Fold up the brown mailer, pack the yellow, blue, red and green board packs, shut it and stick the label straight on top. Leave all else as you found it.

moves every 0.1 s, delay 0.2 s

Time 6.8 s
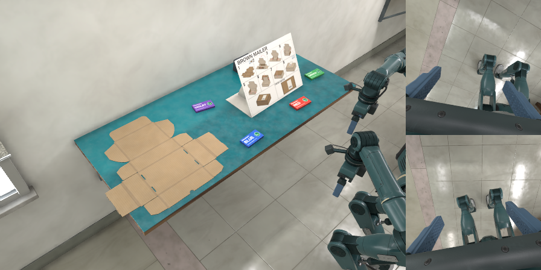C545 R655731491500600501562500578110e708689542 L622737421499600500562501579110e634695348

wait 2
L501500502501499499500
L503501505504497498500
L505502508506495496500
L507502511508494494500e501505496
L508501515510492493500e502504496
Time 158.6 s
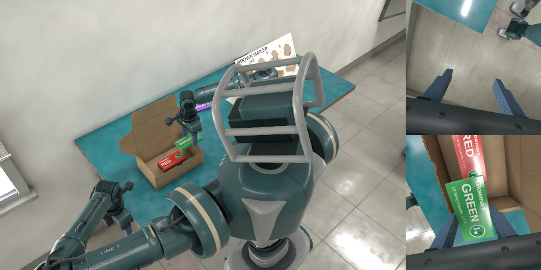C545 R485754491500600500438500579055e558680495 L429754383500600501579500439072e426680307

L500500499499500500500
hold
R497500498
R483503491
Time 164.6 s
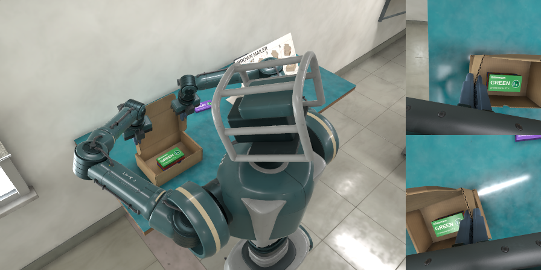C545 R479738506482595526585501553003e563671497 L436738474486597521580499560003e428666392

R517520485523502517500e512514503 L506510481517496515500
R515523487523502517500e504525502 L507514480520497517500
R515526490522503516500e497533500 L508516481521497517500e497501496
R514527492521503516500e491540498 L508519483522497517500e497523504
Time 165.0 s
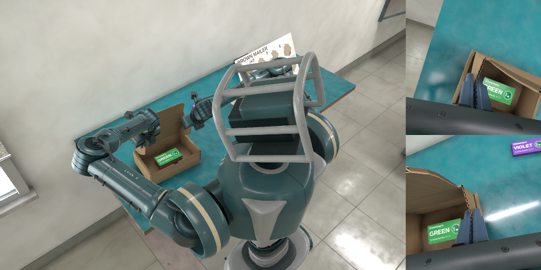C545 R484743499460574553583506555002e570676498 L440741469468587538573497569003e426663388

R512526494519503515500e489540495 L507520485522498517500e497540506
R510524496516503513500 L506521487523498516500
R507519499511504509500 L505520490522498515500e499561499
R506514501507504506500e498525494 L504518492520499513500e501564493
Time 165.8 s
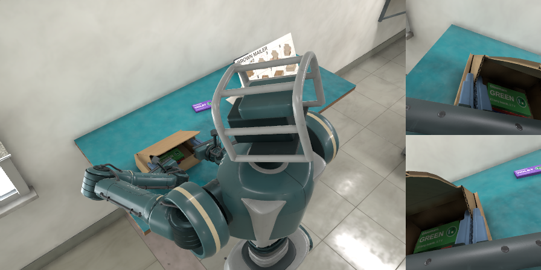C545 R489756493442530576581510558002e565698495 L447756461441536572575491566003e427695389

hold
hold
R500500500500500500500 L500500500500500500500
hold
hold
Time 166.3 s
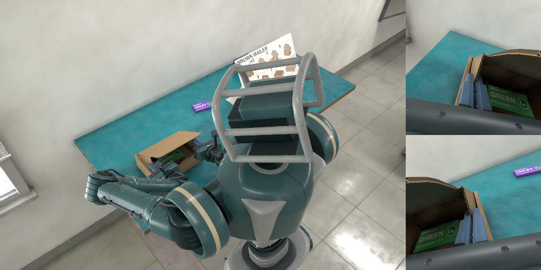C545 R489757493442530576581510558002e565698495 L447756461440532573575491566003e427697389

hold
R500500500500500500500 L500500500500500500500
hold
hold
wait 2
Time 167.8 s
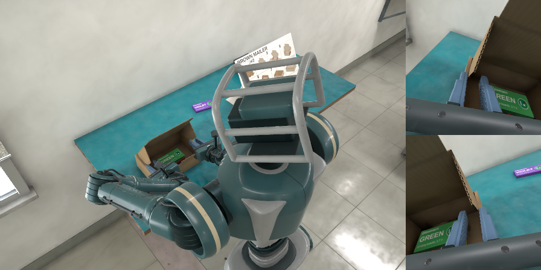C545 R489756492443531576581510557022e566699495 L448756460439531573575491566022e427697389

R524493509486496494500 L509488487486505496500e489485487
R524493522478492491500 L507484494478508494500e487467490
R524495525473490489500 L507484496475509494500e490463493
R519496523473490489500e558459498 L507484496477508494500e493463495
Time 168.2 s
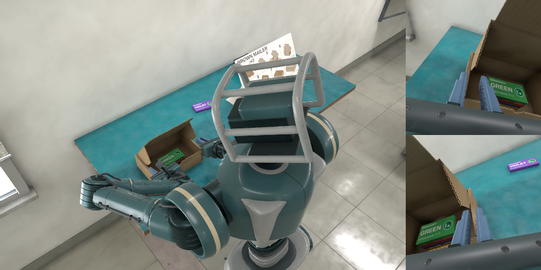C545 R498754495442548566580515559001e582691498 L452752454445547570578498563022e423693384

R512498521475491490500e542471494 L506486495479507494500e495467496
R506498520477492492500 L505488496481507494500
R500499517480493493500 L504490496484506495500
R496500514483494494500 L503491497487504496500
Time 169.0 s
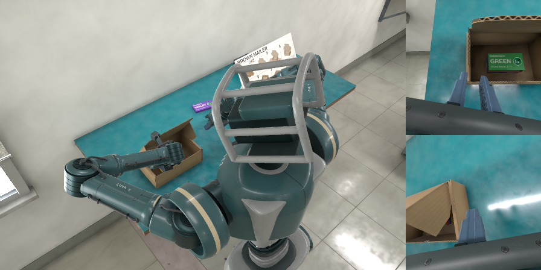C545 R502752510449584515572533561000e594667497 L456742451465582546589513544022e421672381

R488502513482493494500e482527505 L509481495492517508540
R487502513482493493500e477529504 L509479494492519509540
R485502515483494494500 L509478494492520510540
R483503519484494494500 L510477494491521511535e507473501
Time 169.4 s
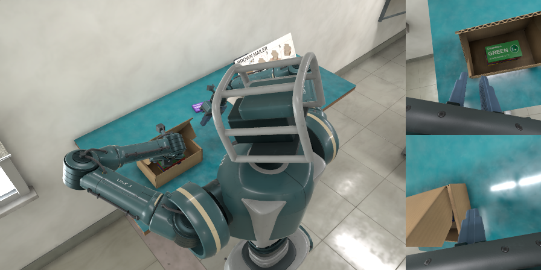C545 R497753516457589489570541558000e587676499 L460734449467584543594526522030e422664382

R480504521487495496500 L509477496491521511500
R477505522 L506477499491520510500
R475506523 L504477502492520510500
R472510516 L500478507491521511500
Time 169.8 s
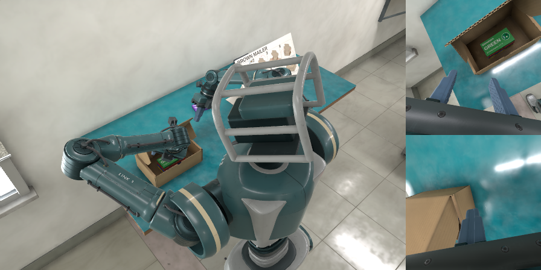C545 R489755524463588470569548555000e567685497 L463725448466584543590542489065e425654382

R467518502 L494480516490524512500
R464525488 L488481523489527513500
R467530476 L485482527488529514500e507487501
R474528473 L486484525489526513500
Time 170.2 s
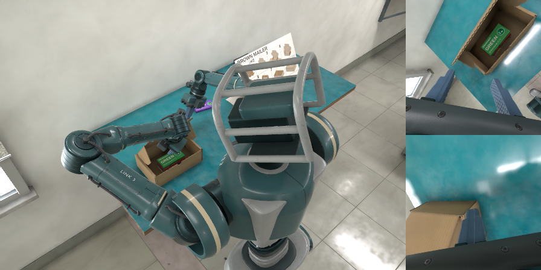C545 R476761526463588470569548555000e546694489 L461716453466584543572552455065e427648381

R486517484 L492490515494516508500
R495505495
hold
hold
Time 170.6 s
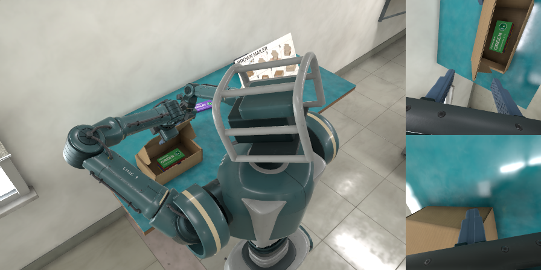C545 R469769518463588471569547555000e542698486 L457712460467584543552554434065e429645382

R502500500 L497518505501500501500
R503500497 L493535510502500502500
R503500496 L488543515503499503500
R502500496500499500500 L486536517504499503460e500520515
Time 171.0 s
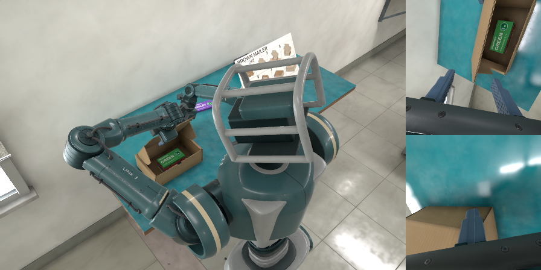C545 R469769518463588471569547555000e544697487 L456719462465583544551556435065e429649384

L491522512503500502460
L497508505501500501460
L500500500500500500460
L500499499500500500460
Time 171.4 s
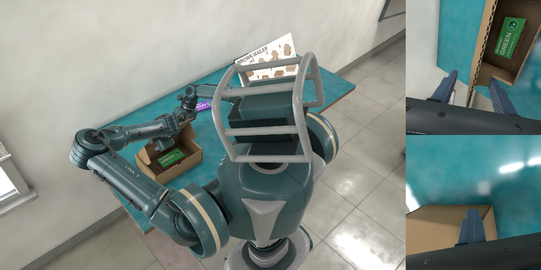C545 R470769517463588471569547555000e546697489 L452729467463580546550560437047e429655389

L500499500500500500463
hold
hold
L500500500
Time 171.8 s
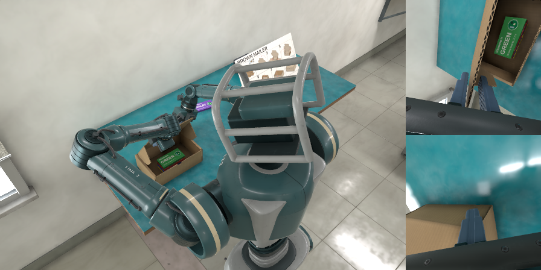C545 R470769517463588471569547555000e546697489 L452729467463580546550559437011e429655389

hold
L500500500501500501500
L500501500508500506500
L499501500515501512500
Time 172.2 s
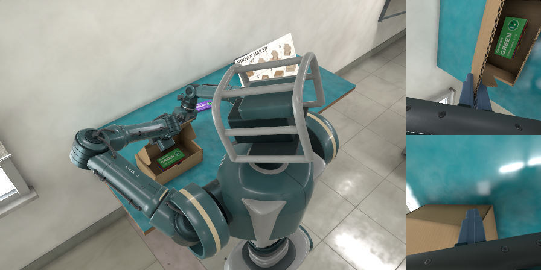C545 R470769517463588471569547555000e546697489 L452729467462580546550560437003e429655389

L499501501521501517500
L499501502523500519500
L499500502525500520500
L499500503525500520500
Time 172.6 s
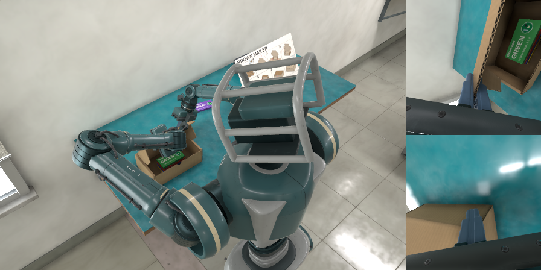C545 R470769517463588471569547555000e546697489 L452729467449556565535583456003e430659392

L498500504525500520500e506545518
L498501504524500520500e501557510
Re498497500 L498502503522499518500e501557503
L498501503519499515500e503545501
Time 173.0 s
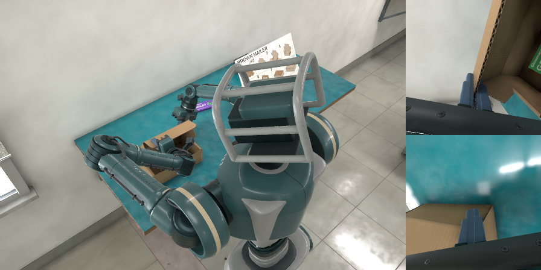C545 R470769517463588471569547555000e546697489 L451730468439516578510599488003e431676399

L499500503511499509500
L500500501505499504513
hold
hold
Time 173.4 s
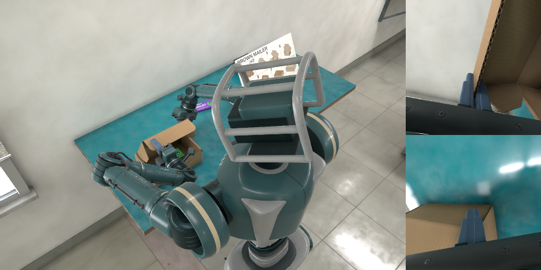C545 R470769517463588471569547555000e546696489 L451731469438494578496600505004e432688399

L499501501499500500500
L499501500497500498529e496501495
L501498498488499491500e485499482
L504494494478499483500
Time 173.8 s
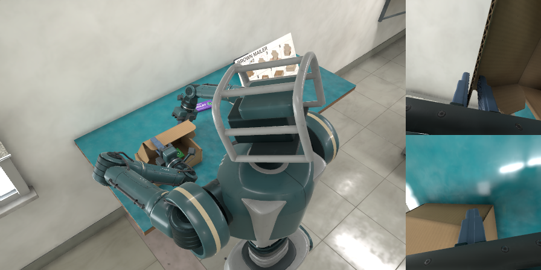C545 R470769517463588471569547555000e546696489 L451730469438494578497600505025e432688399

L510487486474500479500
Re499500500 L516483480473500478500e487463483
L519482476472500478500e491462485
L519483477474500480500e495468488
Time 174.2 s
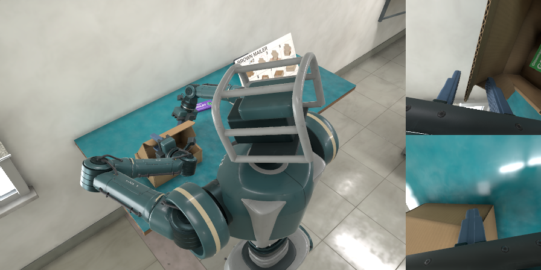C545 R470769517463588471569547555000e546696489 L455726463442537572523593471045e425680390

L513489485484500487500
L505496494494500495500
hold
hold
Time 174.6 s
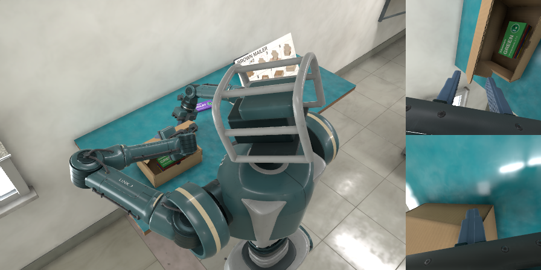C545 R470769517463588471569547555000e546696489 L460721457452564560540577450045e423671386

hold
hold
L503492515492500494500
L507483530485500488500
L510477538482499486500
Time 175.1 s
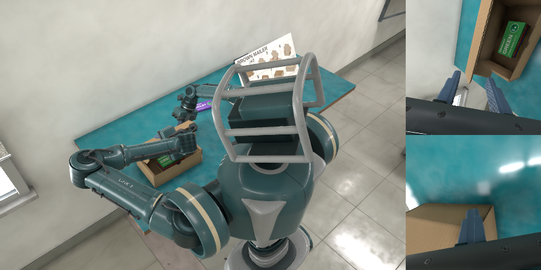C545 R470769517463588471569547555000e546696489 L460721457452565559540576449045e423671386

L510480537482500486500
L510490539483500485500
L510502540483500485500
L509514540483500486500
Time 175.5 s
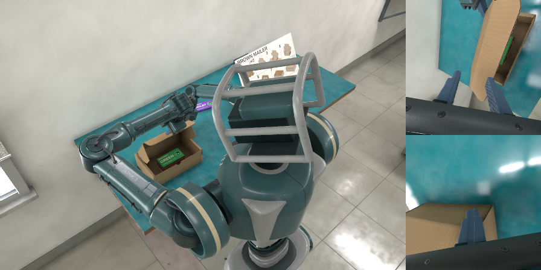C545 R470769517463588471569547555000e546696489 L464712475470588537555548431045e432666398

L508520537484500487500
L512526515490500492500
L519530488
L519530475503500503500e486510489
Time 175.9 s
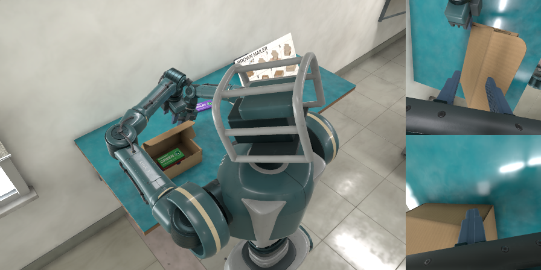C545 R470769517463588471569547555000e546696489 L468718488486597518561522424045e443670409

L516527477509500506500
L512525483511500509500
L508524488512500510500
L504521494512500510500
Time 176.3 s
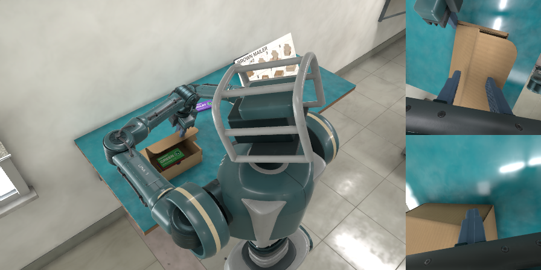C545 R470769517463588471569547555000e546696489 L476730480482595524559530425045e440675408

L501518498512500510500
L498515502510500508500
L496514505507500506500
L493513508505500504500
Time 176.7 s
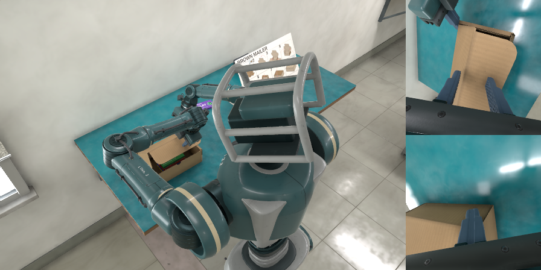C545 R470768517463588471569547555000e546696489 L478738477468585541553552433045e439678407

L492512509503500503500
L491511510
L491510510
L494513506501500501500
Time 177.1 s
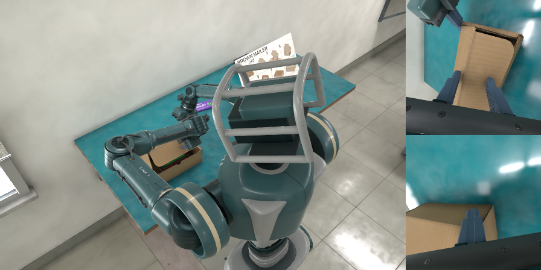C545 R470768517463588471569547555000e546696489 L475743480465582545551557436045e440681407

L498518502502500502500
L500520499502499503500
L500518498503499503500e504507503
L500517498504500504500
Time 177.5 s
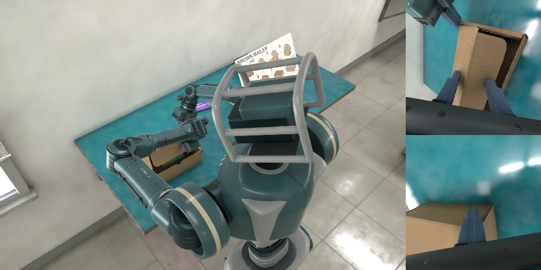C545 R470768517463588471569547555000e546696489 L475749481463581547550559437046e441685408

L500515498505500504500
L500511499504500503500
hold
hold
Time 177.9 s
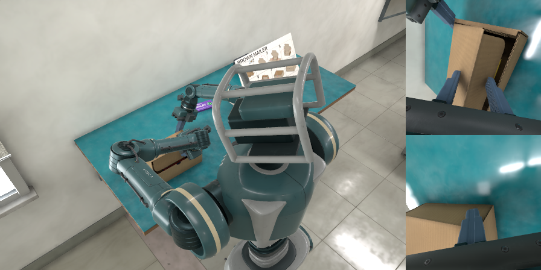C545 R470768517463588471569547555000e546696489 L476754479460576552547565441046e442687409

L498501502499499500500
hold
hold
L500505498491499494500
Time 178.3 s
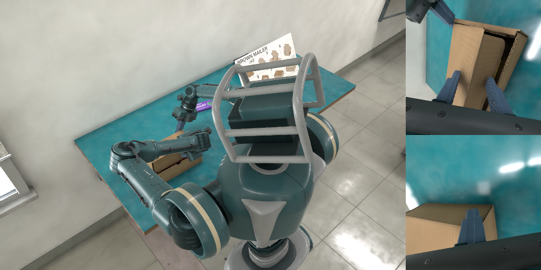C545 R470768517463588471569547555000e546696489 L476755479460575552547566441046e442687409

L502508495483499487510
L504509493478499483500
L505509493477500482516
L506509493478500482500
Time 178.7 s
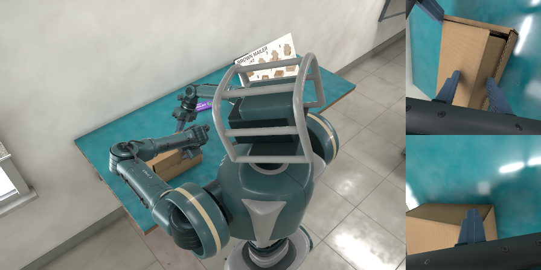C545 R470769517463588471569547555000e546696489 L477757478471589536556546431056e441688408

R502498502499500500540 L505509494480500484503
R510487515 L505510494482500486500
R521476527500499500500 L503510496484500488500
R533469527503495501500 L502511497490500492500
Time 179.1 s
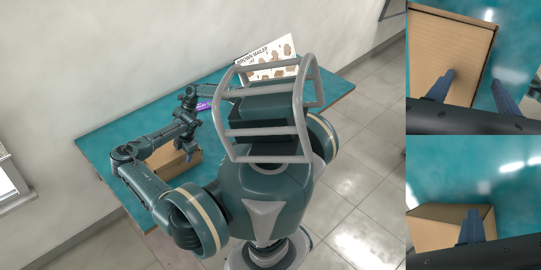C545 R471767519463588470569547555007e546695489 L479760475493599509562511422066e443692409

R542470517505490502500 L502511499e505504503
R546471509505487503500 L501508500
R548474503505486503500e555476514 L500500499
R549482495505486503500e558480509 L496484492
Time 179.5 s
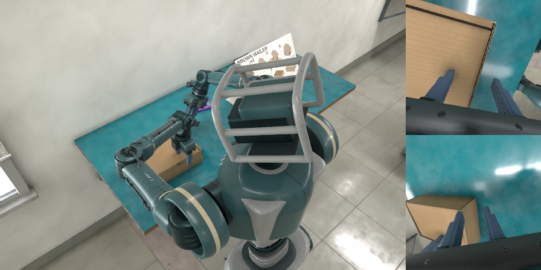C545 R487754527464589471560545566040e563686497 L479764475500600500563500422066e445694410

R551489487505487502500e560483504 L491469483499499500500
R552494480505487502500e559488500 L483471470500497500500
R551496478506486502500e556492494 L477486458500496500500
R551498478505486503500 L472497451500495500500
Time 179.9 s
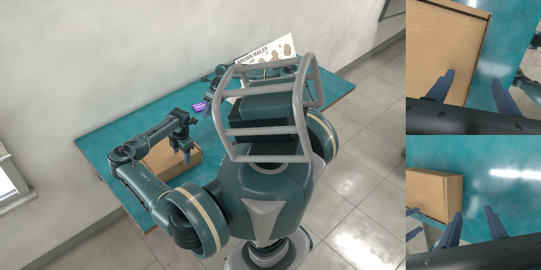C545 R508748522466590472545541579040e588679499 L476755468500600500564500423066e437689405

R550498478505486503500 L472500450499496500500
R551498478505486502500 L473500449499496500500
R551498477505486502500 L473500449499496500500
R551498477505487502500 L472501449500495500500
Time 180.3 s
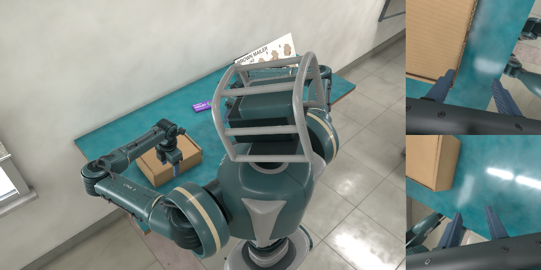C545 R529748513468591474527535590040e611678493 L465754447500600500568500427066e423687386

R550498478505487503500 L473501450499495500500
R550497478505486503500 L473500451499495500500e486493446
R551498478505486502500 L473500451499496500500
R551497478505487502500 L473500450500496499500
